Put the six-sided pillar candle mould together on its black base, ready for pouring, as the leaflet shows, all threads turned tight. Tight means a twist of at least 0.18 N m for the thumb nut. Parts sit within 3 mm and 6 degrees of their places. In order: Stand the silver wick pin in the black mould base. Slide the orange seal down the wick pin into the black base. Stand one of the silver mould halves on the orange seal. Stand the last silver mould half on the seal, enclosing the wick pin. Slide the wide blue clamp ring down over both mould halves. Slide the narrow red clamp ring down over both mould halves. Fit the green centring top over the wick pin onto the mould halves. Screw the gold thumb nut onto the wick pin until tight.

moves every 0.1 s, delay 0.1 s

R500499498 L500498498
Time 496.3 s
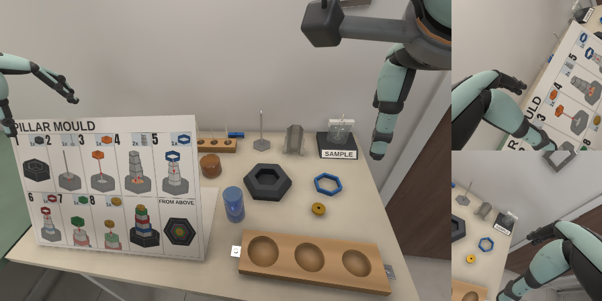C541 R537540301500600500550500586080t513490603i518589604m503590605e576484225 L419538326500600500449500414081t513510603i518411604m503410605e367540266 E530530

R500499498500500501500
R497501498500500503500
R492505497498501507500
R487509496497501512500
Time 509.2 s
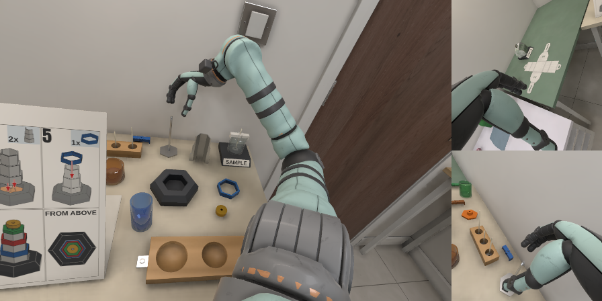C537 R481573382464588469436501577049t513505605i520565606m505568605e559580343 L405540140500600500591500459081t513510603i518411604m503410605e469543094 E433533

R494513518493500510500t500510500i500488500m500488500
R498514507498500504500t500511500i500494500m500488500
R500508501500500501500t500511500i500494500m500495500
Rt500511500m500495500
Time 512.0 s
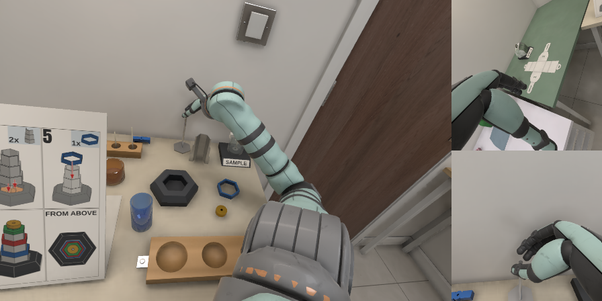C537 R489588394436574522532500595014t513526605i520552605m505552605e565595331 L405541140500600500591500459081t513510603i518411604m503410605e469543094 E433533

R501513499t500506500i500496500
R501506500i500495500m500496500
R501501500t500503500i500495500m500496500
Rt500505500i500495500m500496500
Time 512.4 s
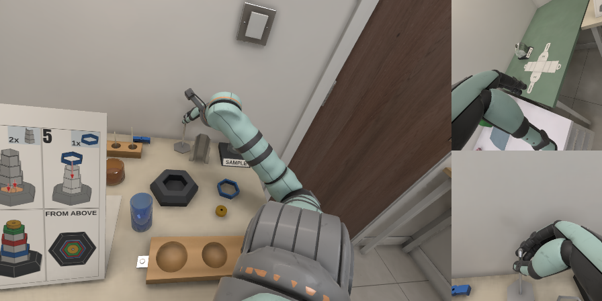C537 R489592394436574522532500595002t513532605i520546605m505547605e565597330 L405541140500600500591500459081t513510603i518411604m503410605e469543094 E433533

Rt500505500i500495500m500496500
Rt500501500i500497500m499500500
Rt500505498i499498499m500499499
hold
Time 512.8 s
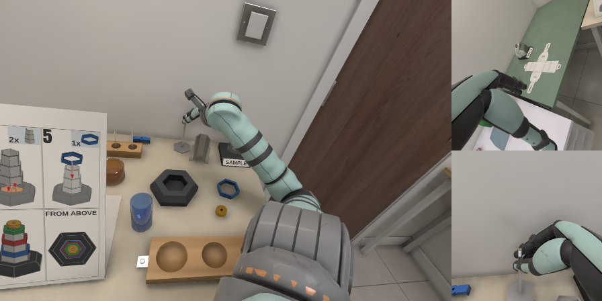C537 R489592394436574522532500595001t513532605i521545606m505546605e565597330 L405541140500600500591500459081t513510603i518411604m503410605e469543094 E433533

Rt500508497i499496498m500496499
Rt500507498
R501495499
R500491499
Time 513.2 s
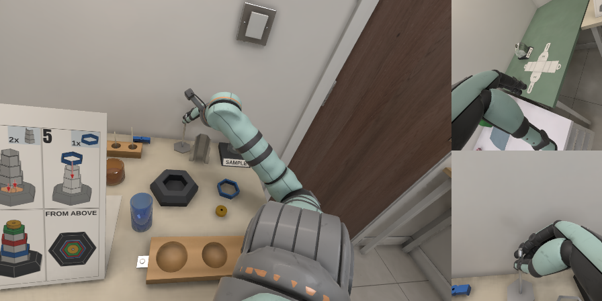C537 R489591394436574522532500595000t512533605i521545605m505545605e565597330 L405541140500600500591500459081t513510603i518411604m503410605e469543094 E433533

R500483499500499500500
R499477497500497500500
R496473493500493500500
R493472489500489500500
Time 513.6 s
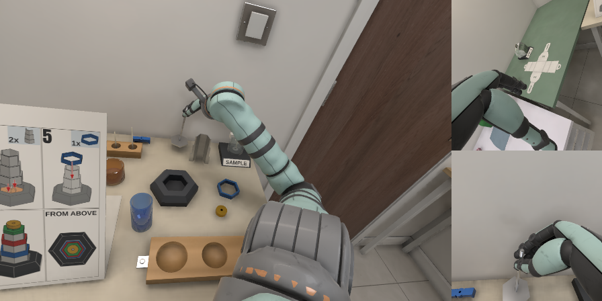C537 R487581392435574517525500597000t512533605i521544605m505546606e565592333 L405540140500600500591500459081t513510603i518411604m503410605e469543094 E433533

R489475485500485500500
R486480481500480500500
R485486478500476500500
R485492475500473500500
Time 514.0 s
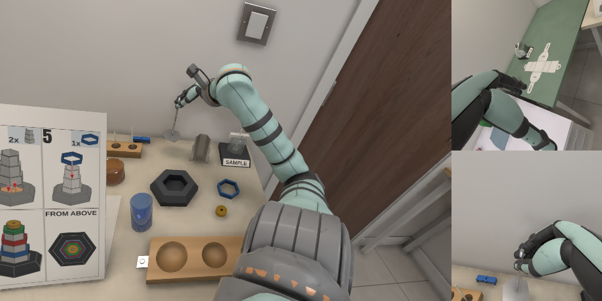C537 R480574382434575496493500600000t512533605i521544605m505546606e565587336 L405541140500600500591500459081t513510603i518411604m503410605e469543094 E433533

R487496474500472501500t502507498e495507500
R491498474499472501500e494508499
R497499474499472500500e497505499
R502498474500472501500
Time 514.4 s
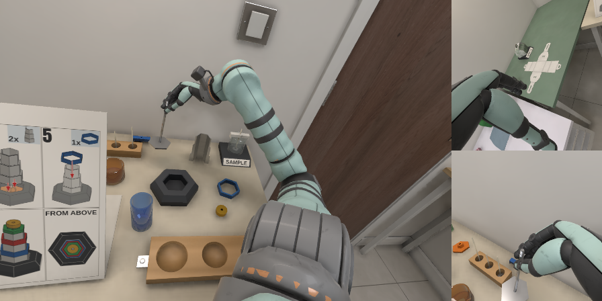C537 R477574370441575469453500588000t513533605i521544605m505546606e564589336 L405540140500600500591500459081t513510603i518411604m503410605e470543094 E433533

R508499473500471501500
R513499473500471500500
R516501474499473500500
R517504476499474500500e504501497
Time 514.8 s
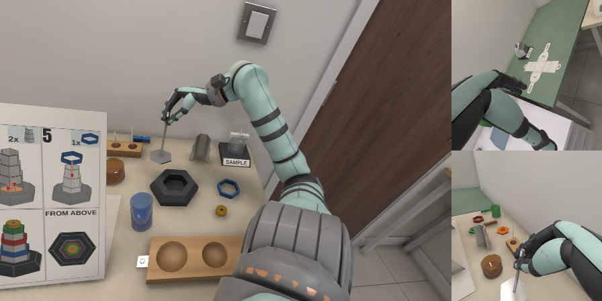C537 R482574359456575450424500565000t513533605i521544605m505546606e566589335 L405540140500600500591500459081t513510603i518411604m503410605e469543094 E433533

R516507480499478500500e503504496
R513510484499482500500
R510511488500487500500
R507510491500492500500
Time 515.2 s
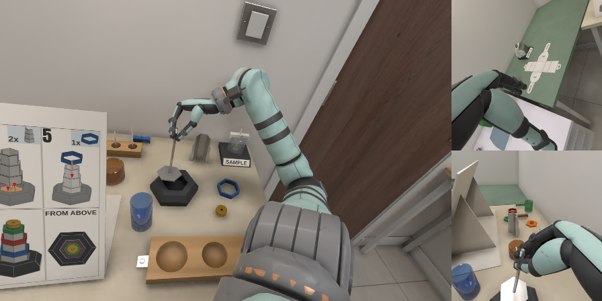C537 R488579351472574439409499541000t513533605i521544605m505545606e568590333 L405540140500600500591500459081t513510603i518411604m503410605e469543094 E433533

R504508495500496499500
R502506498500498499500
R501503500
hold
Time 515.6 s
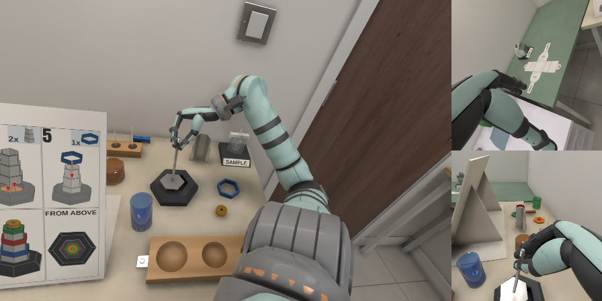C537 R489582350475574438408500538000t513533605i521544605m505546606e568592332 L405540140500600500591500459081t513510603i518411604m503410605e469543094 E433533

hold
hold
R502498500
R502498501
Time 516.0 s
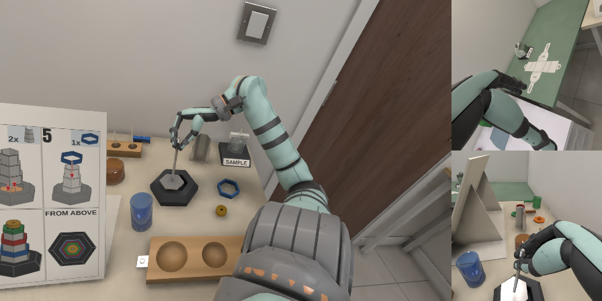C537 R489582351475574438408500538000t513533605i521544605m505546606e568592332 L405540140500600500591500459081t513510603i518411604m503410605e469543094 E433533

R503498503500499500500m500496498
R504498504
R504499504500499500500
R504499503500499500500
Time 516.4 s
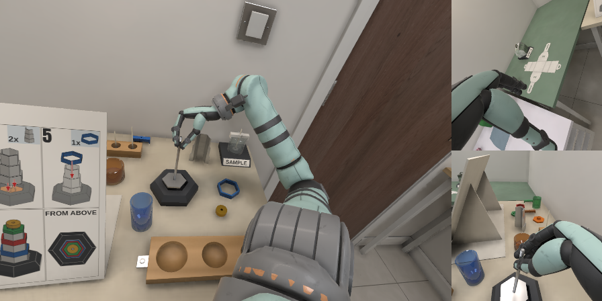C537 R490582352476574438407500537000t513533605i521544605m506545606e568591332 L405540140500600500591500459081t513510603i518411604m503410605e469543094 E433533

R503498502500499500500
R502499502
R502502501
R501504499
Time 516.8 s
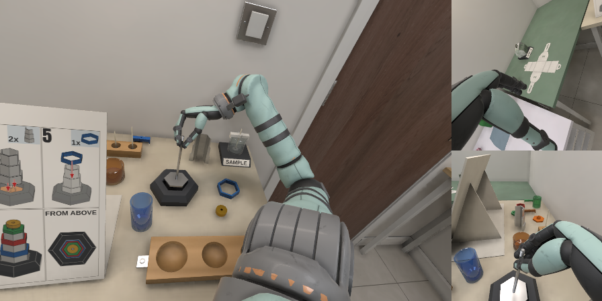C537 R491582353476574438407500536000t513533605i521544605m506545606e568591332 L405540140500600500591500459081t513510603i518411604m503410605e469543094 E433533

R501505498
R500506498
R499508496e496510495
R499509493
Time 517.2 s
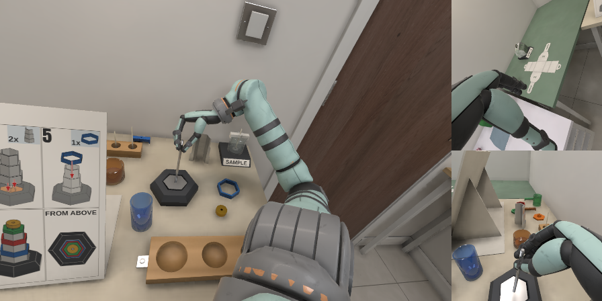C537 R490586352476574438407500536000t513533605i521544605m506545605e568594330 L405540140500600500591500459081t513510603i518411604m503410605e469543094 E433533

R499509493
R499508494
R500503496
R500500498
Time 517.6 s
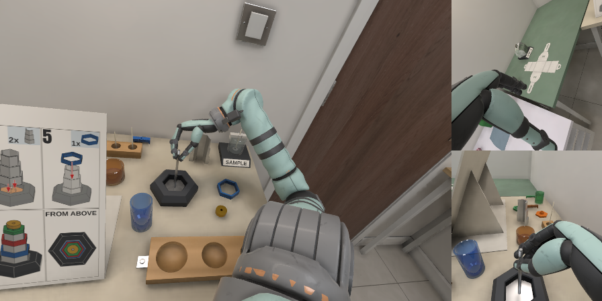C537 R490590350476574438407500536000t513533605i521544605m506545605e567597328 L405541140500600500591500459081t513510603i518411604m503410605e469543094 E433533

hold
R501499500
Rt501505499i499498500m500497499
Rt500502500i500499500m500499500
Rt500499500i500501500m500501500
Rm500502500
Rt500498500i500502500m500503500
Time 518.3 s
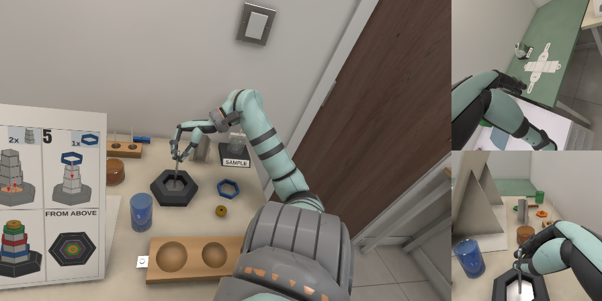C537 R489590350476574438407500536001t513531605i521545606m506546605e567597328 L405541140500600500591500459081t513510603i518411604m503410605e469543094 E433533

Rt500498500i500503500m500503500
Rt500494500i500506500m500506500
Rt500495499i500506500
Rt500497499i499505500
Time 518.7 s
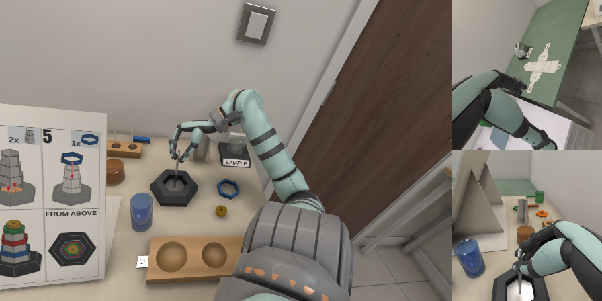C537 R489590350476574438407500536009t513528605i521549606m506550605e567597328 L405541140500600500591500459081t513510603i518411604m503410605e469543094 E433533

hold
hold
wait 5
R501496500
R501489500
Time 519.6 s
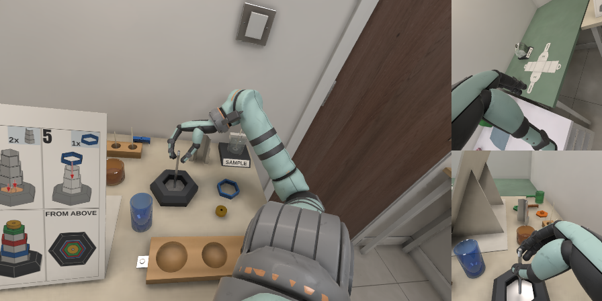C537 R489590350476574438407500536014t513526604i520553606m506553605e567597328 L405541140500600500591500459081t513510603i518411604m503410605e469543094 E433533

R501480499
R500468499e501482513
R497462502502500500500e497476518
R486470510509500497500e489474523
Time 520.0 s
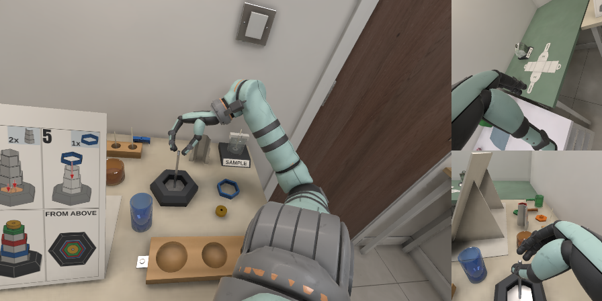C537 R489580350476575438407500536014t513526604i520553606m506553605e568588334 L405540140500600500591500459081t513510603i518411604m503410605e469543094 E433533

R473483517516501494500e479475525
R466498522520502493500e473482522
R464508524522502492500e470487519
R463512524522502492500e469489517
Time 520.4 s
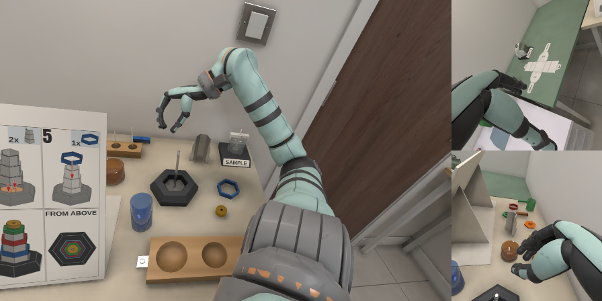C537 R477575359484589458407501537014t513526604i520553606m506553605e557579344 L405541140500600500591500459081t513510603i518411604m503410605e469543094 E433533

R463513524522502492500e470491514
R466512522522502493500e471493511
R470511519520502493500e473495509
R478508513514501495500
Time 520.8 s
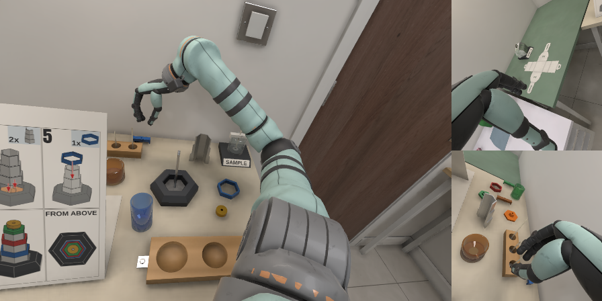C537 R462581371496599488408501540014t513526604i520553606m506553605e545575350 L405540140500600500591500459081t513510603i518411604m503410605e470543094 E433533

R486505509509500497500
R494502504505500499500
hold
hold
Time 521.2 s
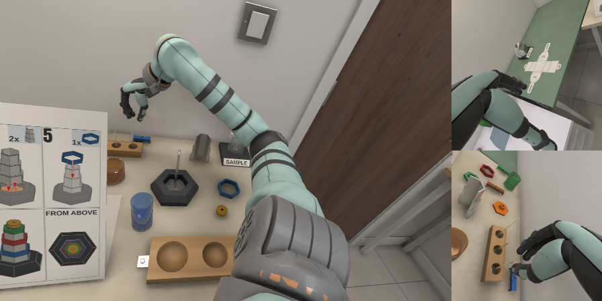C537 R457584374501600500409501540014t513526604i520553606m506553605e542574351 L405540140500600500591500459081t513510603i518411604m503410605e470543094 E433533

hold
R500498500 L501498499
R501492499e508480501 L502493499e503492499
R502483499500500501500e517456502 L503485499500500501500e506481498
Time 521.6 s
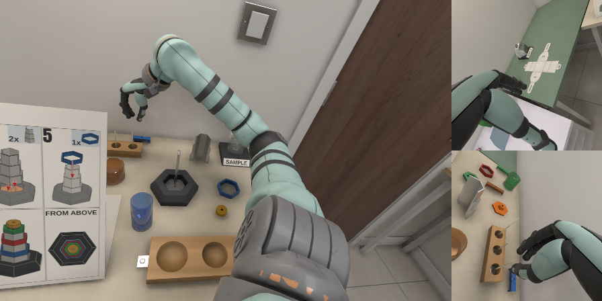C537 R456583375500600500409500540014t513526604i520553606m506553605e542573351 L405540140500600500591500459081t513510603i518411604m503410605e470544094 E433534

R503475499e517444500 L504477498e507474498
R503472499e512444499 L504473498e503472498
R501474499e508450498 L501474499e501472498
R500478500e505458498 L499477500e501473498
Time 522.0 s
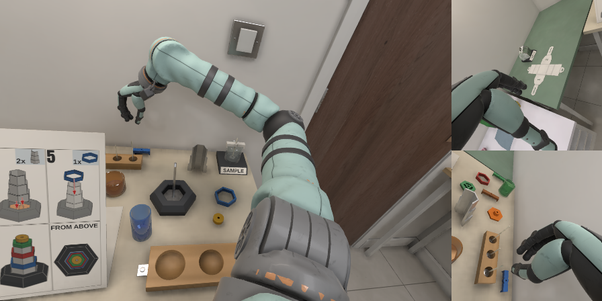C536 R450583377499600500408500540014t513526604i520553606m506553605e541558354 L400540142499600500591501459081t513510603i518411604m503410605e466541096 E433533

R500480500e503464498 L499480501e501476498
R500482500e502467498 L499481501e500478498
R500486500e501471498 L499485501e501480498
R500493500e499479499 L499493500500500500500
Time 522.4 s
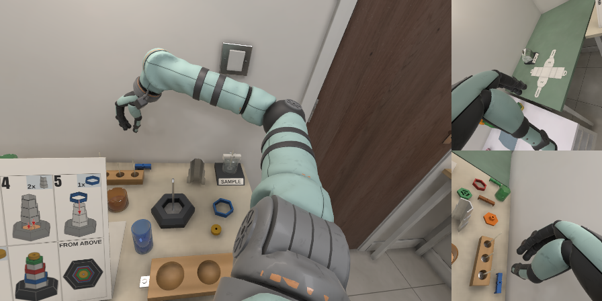C536 R443587380500600500408500540014t513526604i520553606m506553605e536555356 L393544145499600500591500460081t513510603i518411604m503410605e461543097 E433533

Re499491500
R501500500500500500500
hold
R500496500 L501497500500500500500
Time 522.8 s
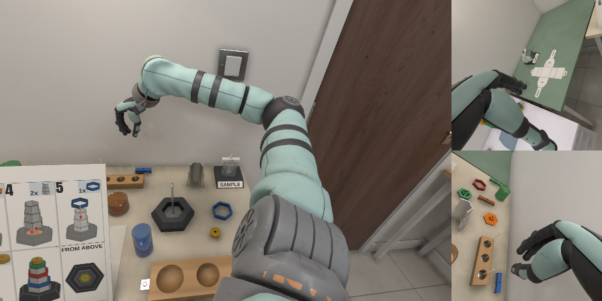C536 R443587380500600500408500540014t513526604i520553606m506553605e537552355 L393544145500600500591500459081t513510603i518411604m503410605e461542097 E433533

hold
Rt500498501i500503501m499499499
Rt499489502i499513502m499491492
Rt499476501i497525501m499484477 L501498499
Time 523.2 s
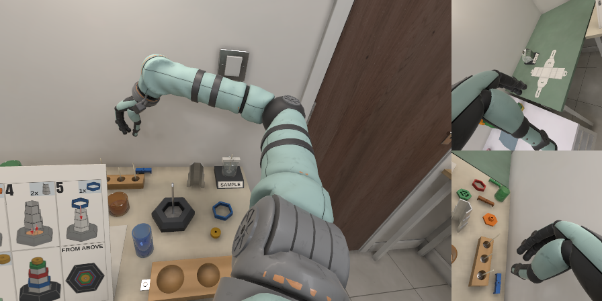C536 R443587380500600500408500540017t513524605i520556607m505550603e536552356 L393544145500600500591500459081t513510603i518411604m503410605e461542097 E433533

Rt500468499i495530498m500485465
Rt501472497i495525496m500492469
Ri495514497m501498481
Ri497506498
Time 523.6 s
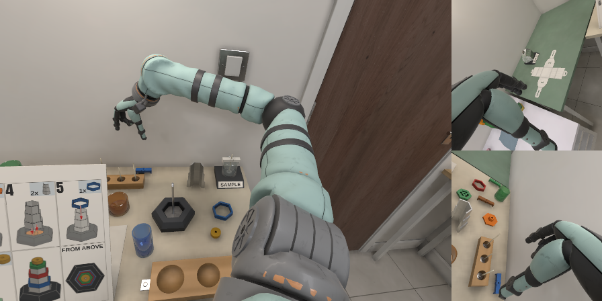C536 R443587380500600500408500540058t513491604i514588604m505536566e536552355 L393544144500600500591500459081t513510603i518411604m503410605e461542097 E433533

Rm500500496
Rt499501500i499496501m500501497
R495501499499502500500t500506501i500489501
R486506499498504501500t500512501i500484501
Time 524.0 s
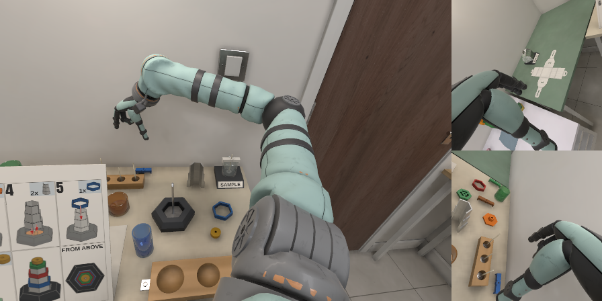C536 R442587380500600499409500541056t513491604i513585605m505536563e535553356 L393544144500600500591500459081t513510603i518411604m503410605e461542097 E433533

R474511499496507502500t500515501i500486501
R463516498494509503500t500513500i500487500
R457518497493510504500t500512500i500488500
R455519497493511505500t500512500i500495500
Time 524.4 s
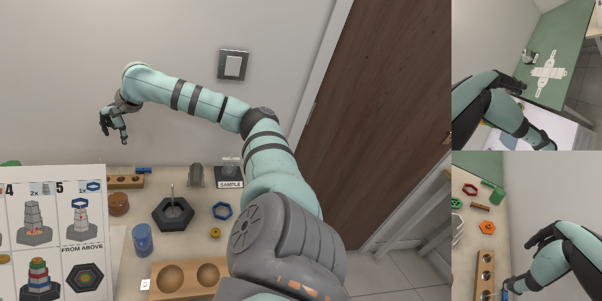C536 R427595379495599491415501552032t513507605i513567605m505536563e521564357 L393544145500600500591500459081t513510603i518411604m503410605e461542097 E433533

R455520497494512506500t500505500i500496500
R455520497494512506500t500503500i500498500
R455520497494512506500t500502500
R455520498494512506500t500501500
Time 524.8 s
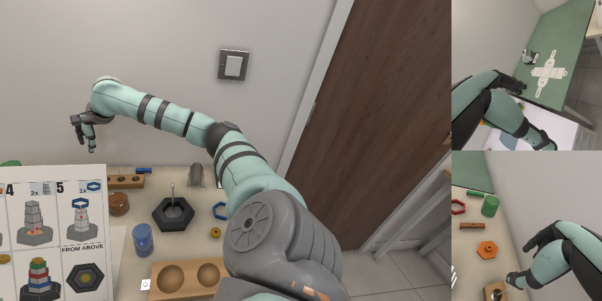C536 R406604378485597482425501566024t513513605i513563605m505536563e502573353 L393544144500600500591500459081t513510603i518411604m503410605e461542097 E433533

R458524498495511507500t500504499i500495499m500500498
R463531498496510506500t500502500i500499500m500500499
R475536498497507504500i500501500
R488540499499504503500m500500501
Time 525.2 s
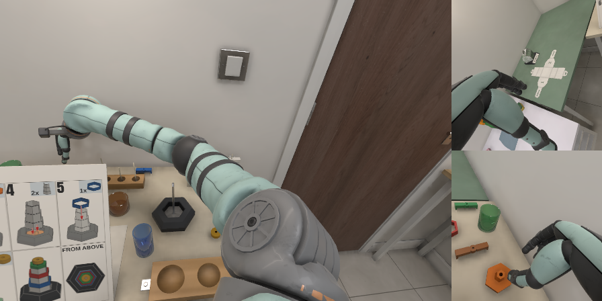C536 R390619377475594477435501576020t513516604i513562605m505536562e487579346 L393544144500600500591500459081t513510603i518411604m503410605e462542097 E433533

R497534501i500501500
R501523501
R502512500
R502504500
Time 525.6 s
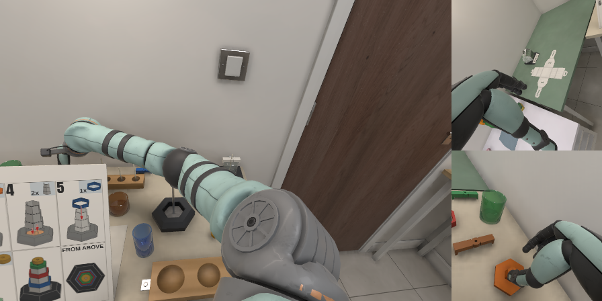C536 R389629377474594478436500577021t513516605i513563605m505536562e485584343 L394544144500600500591500459081t513510603i518411604m503410605e461542097 E433533

hold
hold
R501504500
R502510500
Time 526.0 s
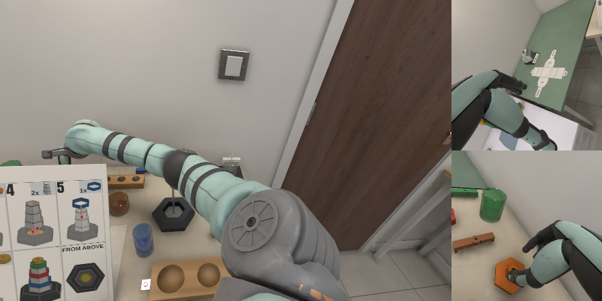C536 R389630377474594478436500577021t513516605i513563605m505536562e485585342 L393544144500600500591500459081t513510603i518411604m503410605e461542097 E433533

R502513500
R501514500t500503500i500498500
R501512499t500505500i500496500
R502509500t500505500
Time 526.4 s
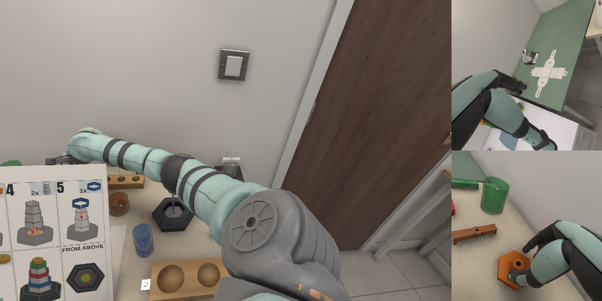C536 R389636377474594478436500577018t513518605i513561605m505536562e484587341 L393544144500600500591500459081t513510603i518411604m503410605e461542097 E433533

R501504500t500505500i500496500
Rt499505500i499496500
Rt499504500i499496500
Rt500504500i500496500
